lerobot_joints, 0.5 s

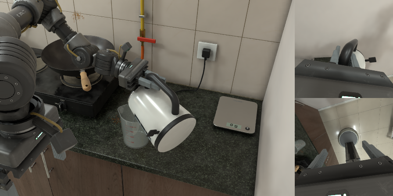R joints 152 -7 -122 108 -30 47 -147, 387 31 471, 0 0 -100, 0 -100 0, 110. L joints 89 107 -133 117 35 8 -115, 435 558 333, 98 -20 -6, -21 -97 -12, 25. Torso joints 892. Camera 665 -226 893, -26 75 -60, 94 33 0
{"right_j1.pos": 152.0, "right_j2.pos": -6.7, "right_j3.pos": -122.4, "right_j4.pos": 108.0, "right_j5.pos": -29.8, "right_j6.pos": 46.8, "right_j7.pos": -147.2, "right_grip.pos": 100, "left_j1.pos": 89.0, "left_j2.pos": 107.5, "left_j3.pos": -132.8, "left_j4.pos": 116.6, "left_j5.pos": 34.7, "left_j6.pos": 7.8, "left_j7.pos": -115.5, "left_grip.pos": 22, "t1.pos": 891.6}

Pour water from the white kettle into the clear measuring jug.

{"right_j1.pos": 152.2, "right_j2.pos": -6.5, "right_j3.pos": -122.3, "right_j4.pos": 108.6, "right_j5.pos": -29.8, "right_j6.pos": 46.5, "right_j7.pos": -147.0, "right_grip.pos": 100, "left_j1.pos": 90.6, "left_j2.pos": 107.8, "left_j3.pos": -136.9, "left_j4.pos": 115.9, "left_j5.pos": 40.8, "left_j6.pos": 10.4, "left_j7.pos": -114.0, "left_grip.pos": 0, "t1.pos": 892.0}
